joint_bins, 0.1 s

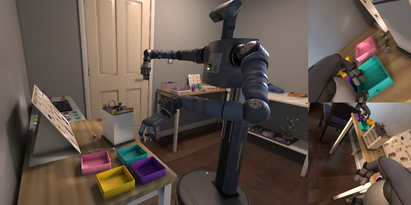R joints 75 90 -74 98 124 -74 -67, 420 -430 267, 0 0 -100, 34 94 0, 29, tips 15 25 124, 24 69 125, 6 69 125, -10 40 66, -22 40 59. L joints 35 42 -58 105 1 -72 76, 580 232 79, 24 7 -97, -93 -27 -25, 16, tips 15 -31 124, 23 -62 126, 6 -62 125, -10 -40 66, -22 -39 59. Torso joints 758. Base. Camera 744 903 437, -27 -93 -26, -96 27 3

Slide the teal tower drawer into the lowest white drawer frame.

128 128 128 128 128 128 128 77 128 128 128 128 128 128 128 128 128 128 128 128 128 128 128 128 127 128 127 128 128 128 42 128 128 128 128 128 128 128 128 128 128 128 128 128 128 128 128 128 128 128
